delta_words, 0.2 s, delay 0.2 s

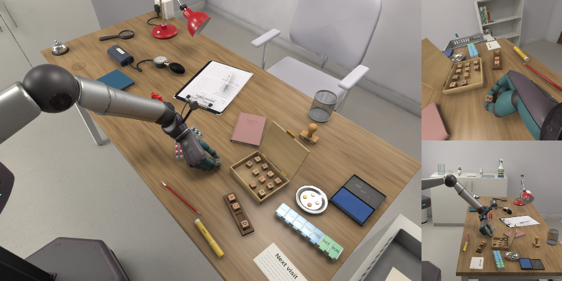R 11 728 528, 70 71 10, 15 0 -99, 6, tips 15 31 124, 16 59 125, 7 44 72, -9 41 65, -21 39 58. Camera 747, -1 76 65, 100 2 0

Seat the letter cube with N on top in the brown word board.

R right 2 up 23 near 7 ccw 7 close 6t501516495i502486495m500500496r499500496l501500497
